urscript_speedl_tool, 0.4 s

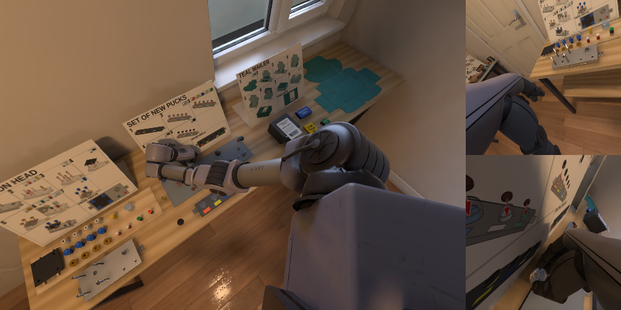R -218 838 380, 8 98 -17, 71 7 70, 19, tips 15 29 125, 22 63 126, 5 63 125, -12 42 57, -27 39 52. L -233 678 -322, 0 100 0, 97 0 -25, 96, tips 15 12 123, 26 -105 124, 5 -106 125, -16 -106 122, -40 -102 103. Base. Camera 865, 0 89 45, 100 0 0

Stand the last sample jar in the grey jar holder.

speedl(in_tool([-0.076, 0.039, -0.040, -0.02, 0.03, -0.06]), a=5) # right
rq_move(245) # right
set_thumb([-0.001, 0.002, 0.000]) # right
set_index([0.000, -0.005, 0.000]) # right
set_middle([0.000, -0.003, -0.002]) # right
set_ring([0.000, 0.002, -0.002]) # right
set_little([0.000, 0.000, 0.000]) # right
speedl(in_tool([0.000, 0.000, 0.000, 0.00, 0.00, 0.00]), a=5) # left
rq_move(0) # left
set_thumb([0.000, 0.000, 0.000]) # left
set_index([0.000, 0.000, 0.000]) # left
set_middle([0.000, 0.000, 0.000]) # left
set_ring([0.000, 0.000, 0.000]) # left
set_little([0.000, 0.000, 0.000]) # left
set_base([0.000, 0.000, 0.000])
